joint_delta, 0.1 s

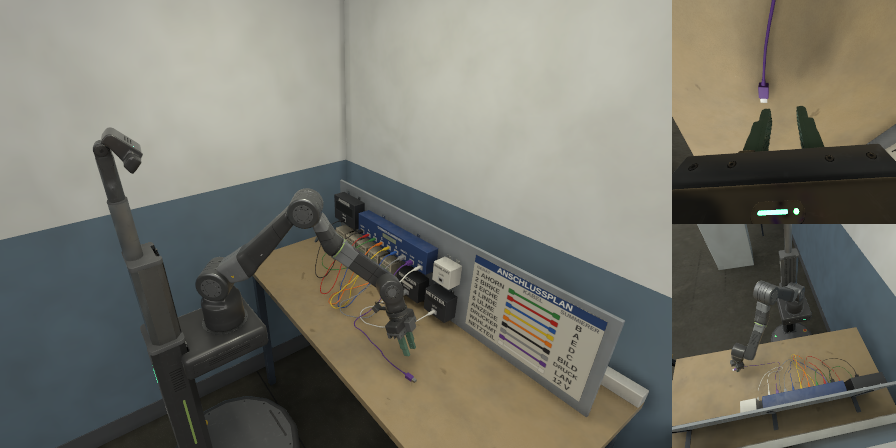R joints 41 56 72 -19 35 45, 494 -519 91, 11 -35 -93, 95 30 0, 30. Torso joints 545. Base. Camera -244 -1195 1053, 50 74 -45, 82 -57 -3

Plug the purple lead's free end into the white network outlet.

R518523492463501580500 B500500500
